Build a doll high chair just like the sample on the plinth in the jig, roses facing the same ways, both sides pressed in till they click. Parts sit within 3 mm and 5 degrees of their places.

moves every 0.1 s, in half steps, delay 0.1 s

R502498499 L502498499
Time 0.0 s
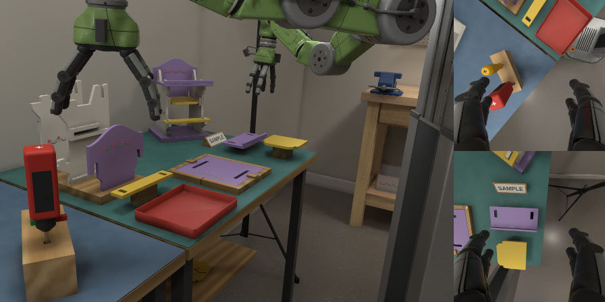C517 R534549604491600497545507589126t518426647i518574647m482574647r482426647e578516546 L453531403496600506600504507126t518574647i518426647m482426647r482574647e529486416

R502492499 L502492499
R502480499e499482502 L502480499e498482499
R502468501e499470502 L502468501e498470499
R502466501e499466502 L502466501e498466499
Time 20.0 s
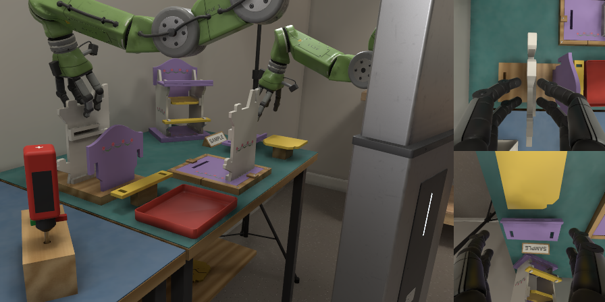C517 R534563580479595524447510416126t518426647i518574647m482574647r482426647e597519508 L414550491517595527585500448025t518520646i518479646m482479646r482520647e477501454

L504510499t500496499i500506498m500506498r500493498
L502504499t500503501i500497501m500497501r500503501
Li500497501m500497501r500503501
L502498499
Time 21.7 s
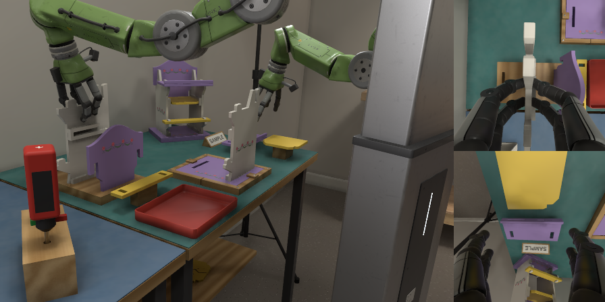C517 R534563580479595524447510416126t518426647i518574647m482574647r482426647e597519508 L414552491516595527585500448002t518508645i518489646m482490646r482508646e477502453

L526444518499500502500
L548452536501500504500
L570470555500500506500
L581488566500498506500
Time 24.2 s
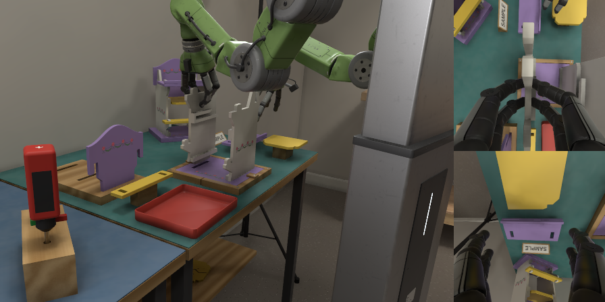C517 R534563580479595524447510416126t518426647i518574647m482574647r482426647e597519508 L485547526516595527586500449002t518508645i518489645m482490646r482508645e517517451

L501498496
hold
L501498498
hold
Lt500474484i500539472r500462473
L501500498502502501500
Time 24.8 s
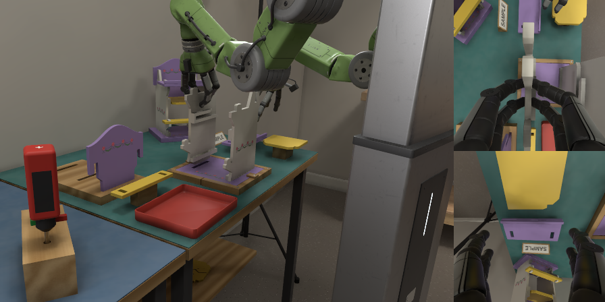C517 R534563580479595524447510416126t518426647i518574647m482574647r482426647e597519508 L485547525516595527586500449002t518508645i518489645m482490646r482508645e517517451

L501504498
L501508498501502502500
L501508498501502502500
L503508497
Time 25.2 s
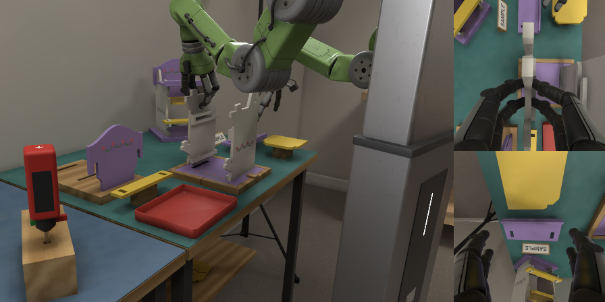C517 R534563580479595524447510416126t518426647i518574647m482574647r482426647e597519508 L485548525515595527585501448002t518508645i518489645m482490646r482508645e517517450

L501510496
L501510498
L501510498502500501500
L502508499
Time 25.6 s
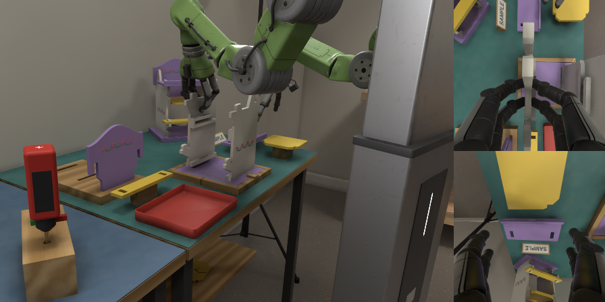C517 R534563580479595524447510416126t518426647i518574647m482574647r482426647e597519508 L485551525515595527585501447002t518508645i518489645m482490646r482508645e518518450

hold
hold
hold
L501506498
L502516499
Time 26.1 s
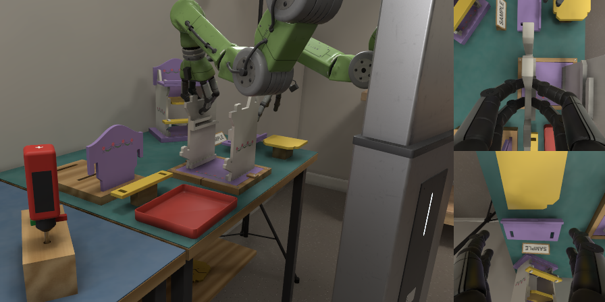C517 R534563580479595524447510416126t518426647i518574647m482574647r482426647e597519508 L485552525515595528585502447002t518508645i518489645m482490646r482508645e518519449

L504520501
L504522499
L502524499
L502520499
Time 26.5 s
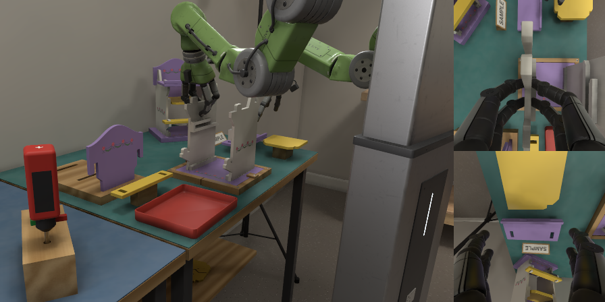C517 R534563580479595524447510416126t518426647i518574647m482574647r482426647e597519508 L485554526514595529585503448002t518507645i518489645m482490645r482508645e518519449

L502512499
L501502498
L501494498
L501490498
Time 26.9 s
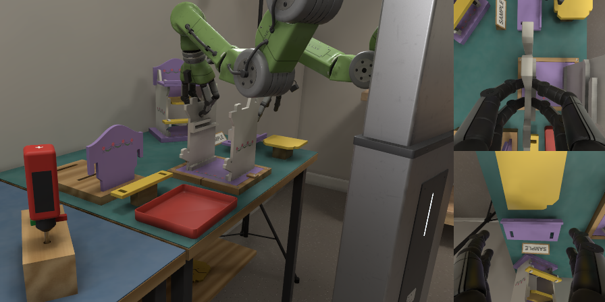C517 R534564580479595524447510416126t518426647i518574647m482574647r482426647e597519508 L485554525515595528585502447002t518508645i518490645m482490645r482508645e518519449

L502488499t500473483i500539473m500539473r500461472
hold
hold
hold
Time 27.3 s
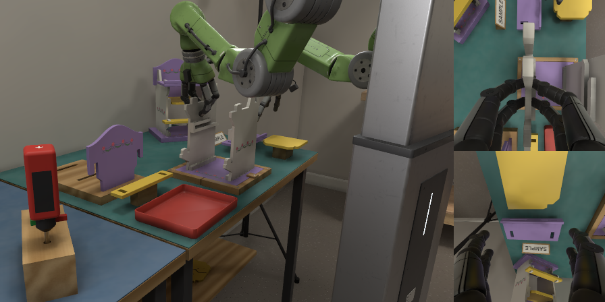C517 R534564580479595524447510416126t518426647i518574647m482574647r482426647e597519508 L485554525515595528585502447002t518508645i518489645m482490646r482508645e518519449

L501492496t500479488i500531481m500531481r500469480
L498490493t500493497i500512495m500512495r500488495
L488488476499500504500t500501500i500499500m500499500r500501500
L476488454498500508500t500501500
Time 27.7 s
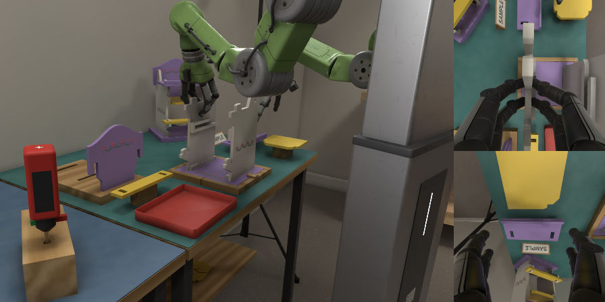C517 R534564580479595524447510416126t518426647i518574647m482574647r482426647e597519508 L484553525515595528585502447004t518509646i518489646m482489646r482509646e518519449

L460496427497498512500t500501499i500499499m500499499r500501499
L452508410497498512500t500502499i500499499m500498499r500501499
L450520405494498513500t500506500i500495500m500495500r500506500
L449530407490498514500t500512501i500488500m500488500r500513500
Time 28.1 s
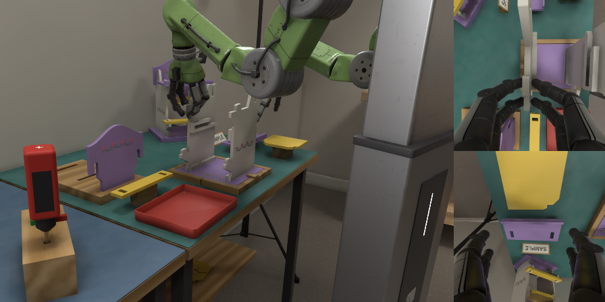C517 R534563580479595524447510416126t518426647i518574647m482574647r482426647e597519508 L475553510507596527585508448010t518511645i518485646m482486646r482511646e522518443

L452542410489498516500t500517501i500481500m500484501r500517501
L454550412488496513500t500518501i500482500m500482501r500519501
L456554411488496513500t500516500i500486500m500485500r500516500
L456554411488498513500i500493500m500491500r500511500
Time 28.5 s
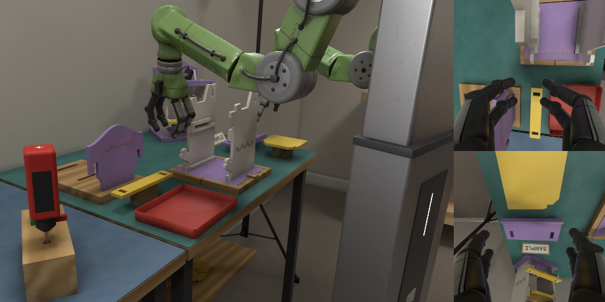C517 R534564580479595524447510416126t518426647i518574647m482574647r482426647e597519508 L464563488496598520585513449053t518533647i518465646m482466647r482532647e530520437

L456554411489498511500
L458554413487498509500t500501500
L462552421486498506500
L467546431487498503500
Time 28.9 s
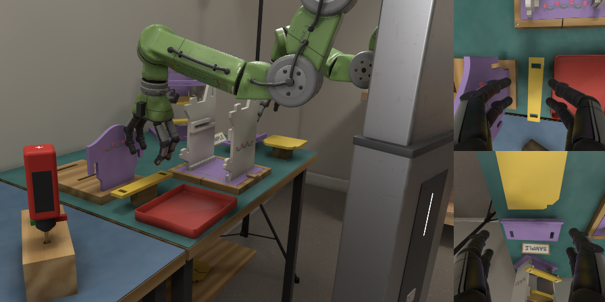C517 R534563580479595524447510416126t518426647i518574647m482574647r482426647e597519508 L454574470490599512585514449060t518538646i518462646m482463646r482538647e533521438

L477536450490500499500
L484524467492500498500
L493512481
hold
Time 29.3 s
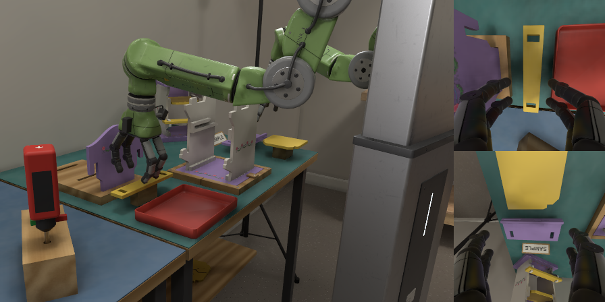C517 R534563580479595524447510416126t518426647i518574647m482574647r482426647e597519508 L451579463492599507585511448060t518538646i518462646m482463647r482538647e531521439

L502500499498500501500
hold
hold
L502514499t500497500i500503500m500503500r500497500
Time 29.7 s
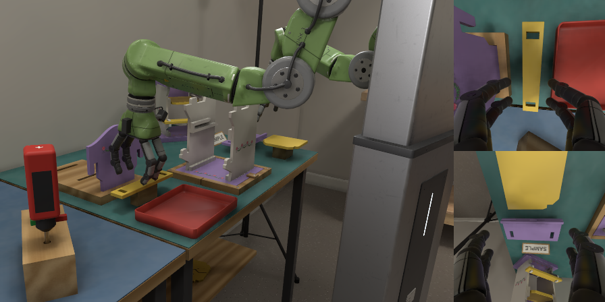C517 R534563580479595524447510416126t518426647i518574647m482574647r482426647e597519508 L451580462491599506585510448060t518538646i518462646m482463646r482538647e530522439

L502530499t500495500i500505500m500505500r500495500
L502532499r500495500
L502526499t500496499i500506499m500506499r500494499
L501520498t500488497i500517496m500517496r500483496
